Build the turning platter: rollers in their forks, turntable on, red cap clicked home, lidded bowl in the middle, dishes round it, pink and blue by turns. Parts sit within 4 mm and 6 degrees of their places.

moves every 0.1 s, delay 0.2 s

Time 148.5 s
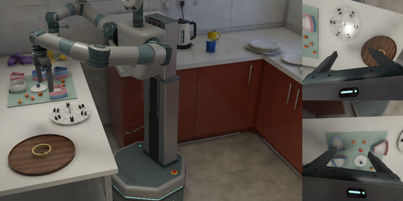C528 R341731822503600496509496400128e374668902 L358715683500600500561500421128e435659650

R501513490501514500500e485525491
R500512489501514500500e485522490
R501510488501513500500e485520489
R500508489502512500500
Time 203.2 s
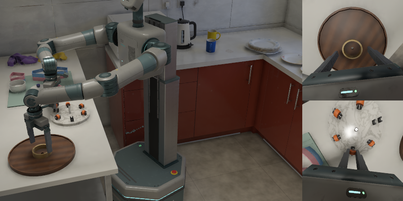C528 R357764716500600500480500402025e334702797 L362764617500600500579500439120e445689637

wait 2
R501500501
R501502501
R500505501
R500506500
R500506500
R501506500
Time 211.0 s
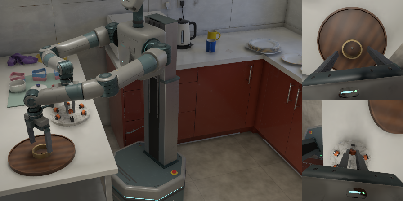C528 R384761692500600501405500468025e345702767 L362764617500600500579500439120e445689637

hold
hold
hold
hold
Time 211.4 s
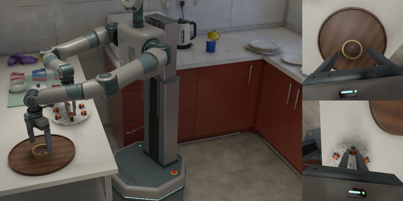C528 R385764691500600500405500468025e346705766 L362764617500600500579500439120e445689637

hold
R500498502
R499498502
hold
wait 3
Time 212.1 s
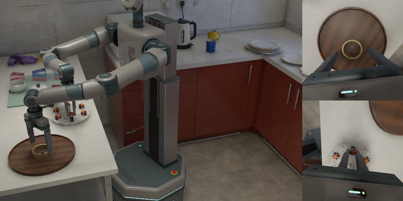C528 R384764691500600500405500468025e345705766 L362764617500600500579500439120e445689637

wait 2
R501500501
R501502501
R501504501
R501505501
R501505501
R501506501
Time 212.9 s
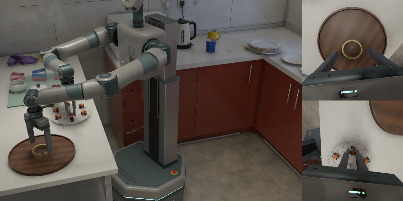C528 R384765691500600500405500468025e345705766 L362764617500600500579500439120e445689637

R501506501
R501506501
R500505501
R500505501
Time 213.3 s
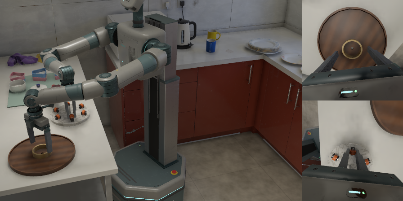C528 R385767691500600500405500468025e346707766 L362764617500600500579500439120e445689637

R500505501
R501505501
R501504501
hold
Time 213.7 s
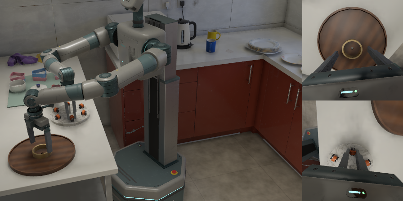C528 R385769691500600500405500468025e346708766 L362764617500600500579500439120e445689637

hold
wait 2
R500500501499501500515
hold
R500500501500500500500
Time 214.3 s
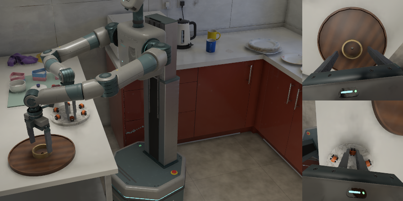C528 R385770691500600500405500468025e346709766 L362764617500600500579500439120e445689637

hold
R501497501 L501500502
R501486502 L501509502
R499473504 L500519503
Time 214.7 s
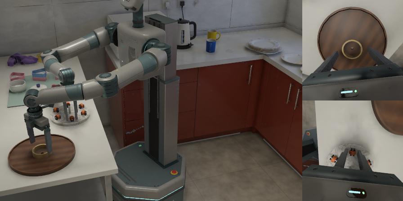C528 R384770691500600500405500468040e346709767 L362764617500600500579500439120e445689637

R493464516 L500523503
R486463530500500500506 L500520502
R479470546 L501513501
R476479555
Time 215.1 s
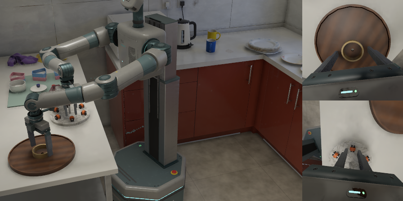C528 R383762694500600500405500468041e345705767 L362771617500600500579500439120e445692637

R473489560
R472495561e481494562 L501499502499500500460
R472498561 L501499501500500500460
R472499561 L501499501500500500460
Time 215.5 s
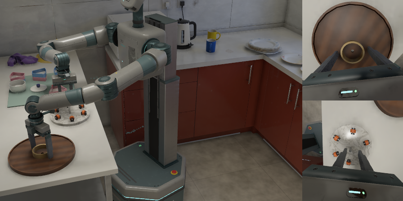C528 R375755712500600499405500468046e337701784 L362773617500600500579500439120e444694638

R473500562 L501499501500500500460
R472500561 L501499501500500500490
R473500561 L501499501500500500490
R473501561 L501499501500500500490
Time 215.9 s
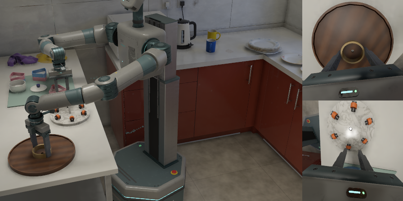C528 R365755733500600499405500468046e332699807 L362773617500600500579500439088e444694638

R473501561
R472500560
R472500560
R473500561
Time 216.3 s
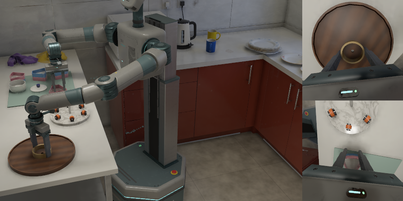C528 R355755754500600499405500468046e333698832 L362773617500600500579500439089e444694638

R473500561e522488564
R473500560
R473504560
R473508559
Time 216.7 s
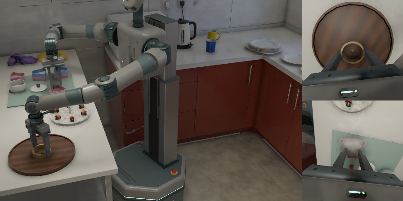C528 R346756772500600499405500468046e339696857 L362773617500600500579500439089e444694638

R476516554
R479522546
R486524532
R492521518
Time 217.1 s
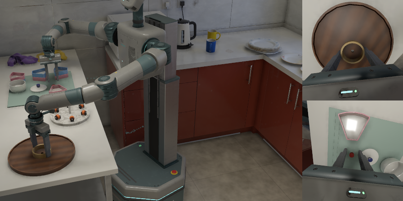C528 R336760794500600499405500468046e349692877 L362773617500600500579500439089e444694638

R498514508
hold
hold
hold
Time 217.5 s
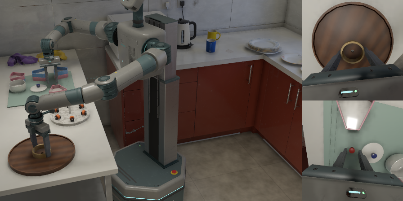C528 R333766801500600500405500468046e354692883 L362773617500600500579500439089e444694638

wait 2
R501498499
R502498498
hold
R502499498
hold
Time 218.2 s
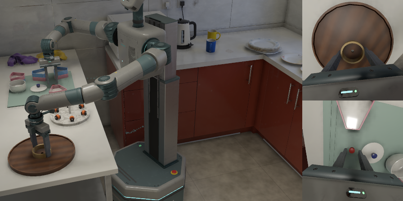C528 R332767801500600500405500468046e354693883 L362773617500600500579500439089e444694638

hold
hold
R502507502 L502486503
R503515503 L503473508
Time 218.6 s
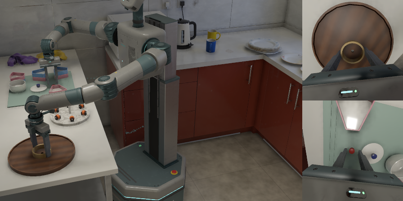C528 R333767800500600500405500468046e353693883 L362773617500600500579500439089e444694638

R503519503 L505463522
R503516502 L508460538
R503510501 L511466550
R502504500 L512472555
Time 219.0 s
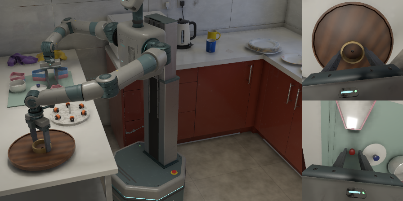C528 R333772801500600500405500468046e354694883 L362766622500600500579499439088e446690636

L512478557
L512481558
L512482559
R501499500500501500460 L512483559
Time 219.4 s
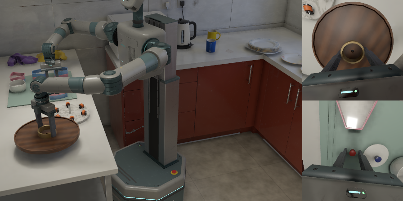C528 R333774801500600500405500468046e354694883 L366757640500600499579500439088e451685633

R501499500500501500460 L512485560
R501499500500500500460 L512487560
R502498500500500501475 L512490561
L512492561
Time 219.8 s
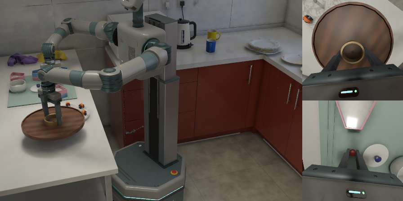C528 R333774801500600500405500469025e354694883 L369753661500600499579500439088e450682633

L512493561e483495513
R501499500 L512494561e481496515
L512495561e478497518
L512496560e477497520
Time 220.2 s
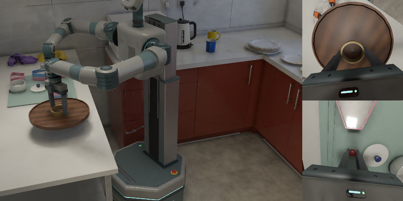C528 R333774801500600500405500469025e354694883 L373751681500600499580500439088e446680636

L512498559e477498521
Re498500497 L511501555
L509506542
L506510527
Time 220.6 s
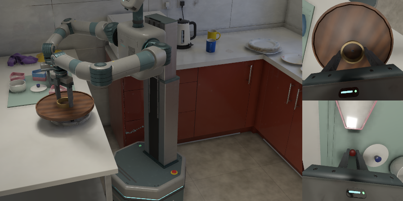C528 R333774801500600500405500469025e354695883 L376751702500600499579500439088e439679642

L505509513
hold
hold
L501497500
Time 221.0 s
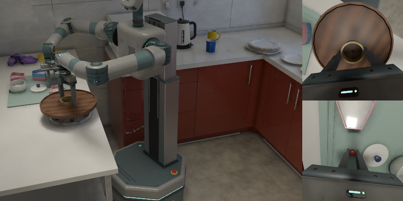C528 R333774801500600500405500469025e354694883 L378754711500600500579500439088e434680647

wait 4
L503496500
hold
hold
hold
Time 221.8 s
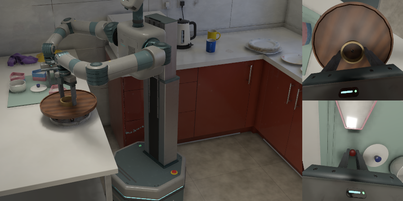C528 R333774801500600500405500469025e354694883 L378754711500600500579500439088e433680647

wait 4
L501498499
L501500499
L500502499
L501503500
L501503500
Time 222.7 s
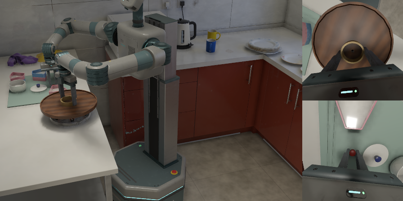C528 R333774801500600500405500469025e354694883 L378754711500600500579500439088e434680647

L501503500
L501503500
L501504500
L501504500
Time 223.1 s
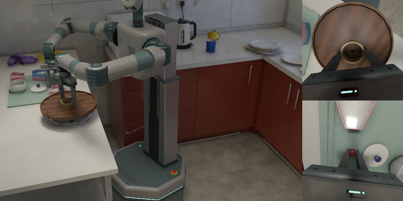C528 R333774801500600500405500469025e354694883 L378756711500600500579500439089e433682647

L501503500
L502503500
L502503500
L502504500500500501500
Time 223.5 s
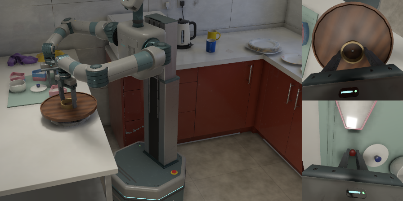C528 R333774801500600500405500469025e354694883 L378759711500600500579500439088e433683647

L501504500
L501502500
L502500500
hold
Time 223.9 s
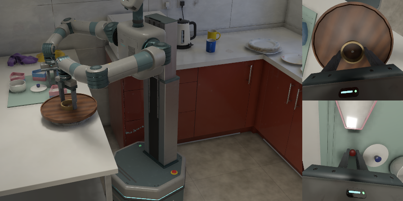C528 R333774801500600500405500469025e354694883 L378761711500600500579500439088e433685647

hold
hold
L501499500500500500516
hold
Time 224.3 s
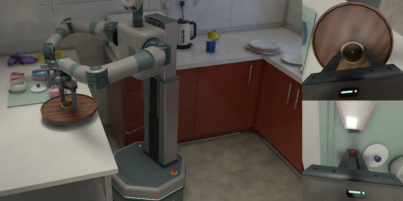C528 R333774801500600500405500469025e354694883 L378762711500600500579500439088e433685647

hold
hold
L502498499
L502487499
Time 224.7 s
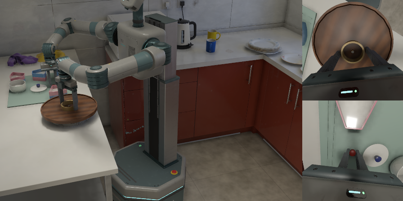C528 R333774801499600500405499469025e354694883 L378761711500600500579500439104e433685647

R502497500 L503474497
R503486497 L512466484
R505473492 L523467468
R511461479 L532473453
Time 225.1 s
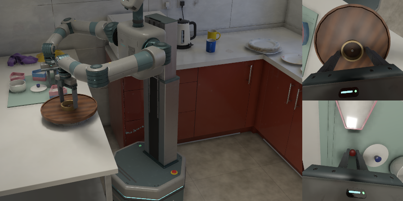C528 R333774801500600500405500469025e354694883 L378757711500600500579500439104e434683647

R518457466 L537480446
R523460456 L538484444
R527468449 L539487444
R529478445e469505443 L539487444
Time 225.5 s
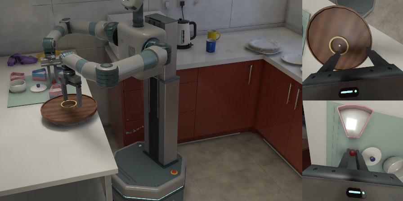C528 R336763795499600500405499469025e351693879 L387748698500600500579500439104e446677636

R530487442e470506436 L539487444
R531492440e472505432 L539486444
R532494439 L539487444e560494478
R532494439 L540489444e559496482
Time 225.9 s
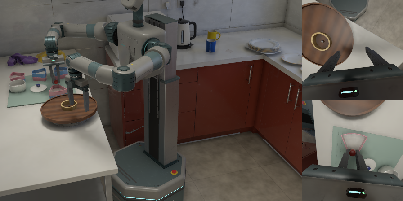C528 R346754774499600500405500469025e341694861 L401743676500600500579500439104e466676624

R532494440 L540490444e559497485
R531494439 L540490444
R531494440 L539491443
R531494440 L539491443
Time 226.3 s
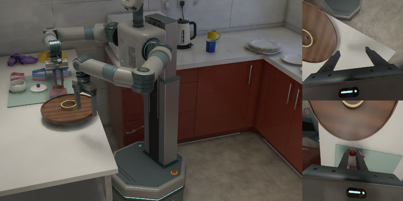C528 R357753753500600500405500469025e333696836 L415740657500600500579500439104e487674617

R531494440 L539491444
R531495440 L537491447
R531496440e509490430 L534491451e541500501
R529501444e511484436 L527493461
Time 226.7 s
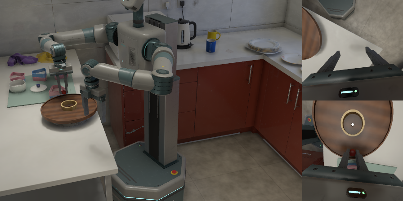C528 R366751735500600501405500469025e331697810 L426737639500600501579501439104e508675615

R525508451e512491447 L520495472
R517515468e510501465 L511496486
R509518484e506511484 L505497495
R503514496e502509496 L501498500
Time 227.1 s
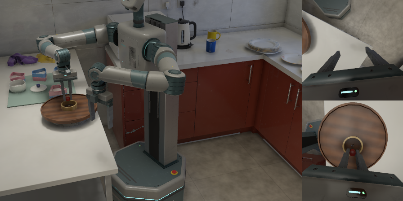C528 R377752713499600501405500469025e335693788 L437735623500600501579501439104e521675615

Re501506499
hold
hold
hold
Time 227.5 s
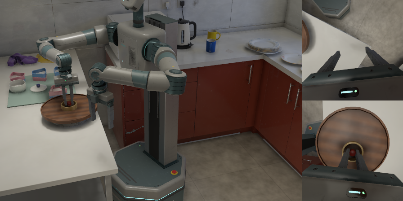C528 R378757710500600500405500469025e336696784 L437735623500600500579500439104e522675615

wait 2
R499499502
R499499503 L499498503
R499499504 L499498504
hold
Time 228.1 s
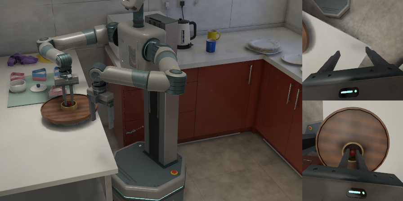C528 R378757710499600500405500469025e336696784 L438735623500600500579500439104e522675615

hold
hold
R500500501 L500499501
hold
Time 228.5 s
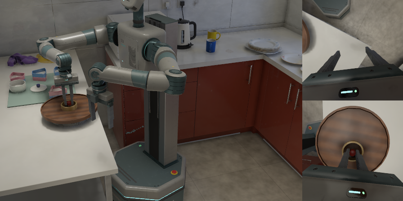C528 R378757711500600500405500469025e336696784 L437735623500600500579500439104e522675615

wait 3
R500501501
R500503501
R500505501
R500505501500500499500
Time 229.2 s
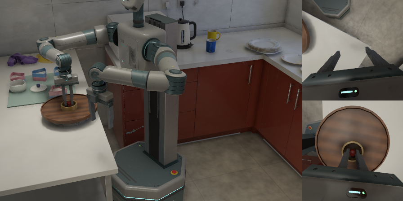C528 R378757711499600500405500469025e336696784 L437735623500600500579500439104e521675615

R500505501
R500505501
R500505502
R500505502
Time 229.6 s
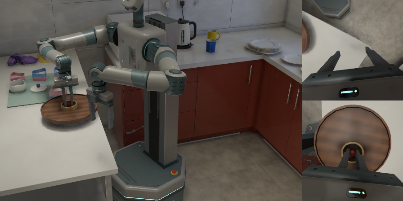C528 R378759711500600500405500469025e336698785 L437735623500600500579500439104e521675615

hold
hold
hold
hold
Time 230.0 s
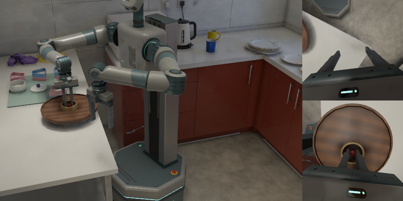C528 R378761711501600500405500469025e336699785 L437735623500600500579500439104e521675615

R500503501
R500507501
R500511501
R500514501
R500515502
R500513502
hold
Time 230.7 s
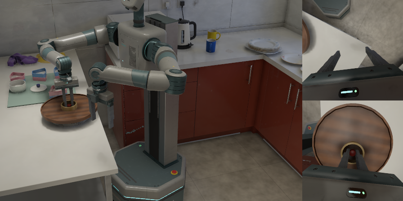C528 R378761711500600500405500469025e337699785 L437735623500600500579500439104e521675615

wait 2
R500507502
R500504502
R500501502
R500498502
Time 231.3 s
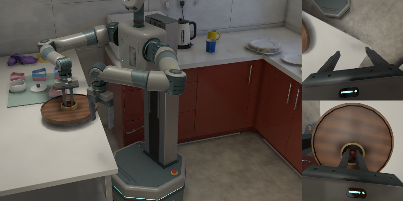C528 R378762711500600500405500469025e337700785 L437735623500600500579500439104e521675615

hold
hold
hold
R500498502500500500515
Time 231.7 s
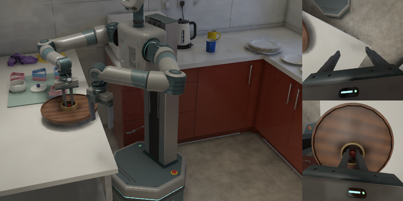C528 R378762711500600500405500469025e336700785 L437735623500600500579500439104e521675615

hold
hold
hold
R500492501
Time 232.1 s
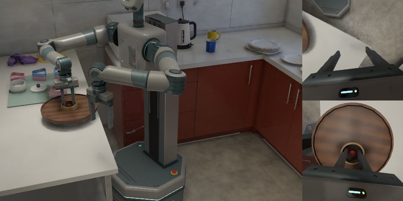C528 R378762711500600500405500469040e336700785 L437735623500600500579500439104e521675615

R500479501
R493468507500499500500
R479465518500498500500
R464471530500497500540
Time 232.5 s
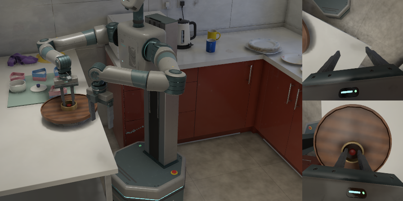C528 R378759711500600500405500469040e336698785 L437735623500600500579500439104e521675615

R454482539500497500540
R449491543500496500540
R447496545500496500540
R447497544500496500540
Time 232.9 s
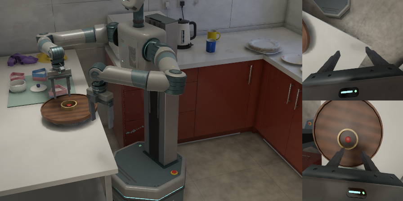C528 R366749721500600500406500465079e333692796 L437735623500600500579500439104e521675615

R446497544500496500518
R446497544501496501500
R446497544501496501500e502493549
R446497544500496501500
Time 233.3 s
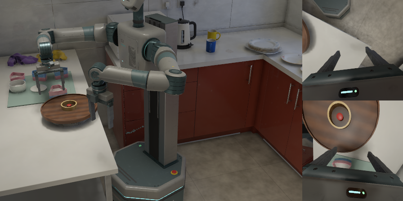C528 R347748735501600500408501461126e331691816 L437735623500600500579500439104e522675615

R446498544500496500500
R446500544500496500500
R447502544500496501500
R447504544500496501500
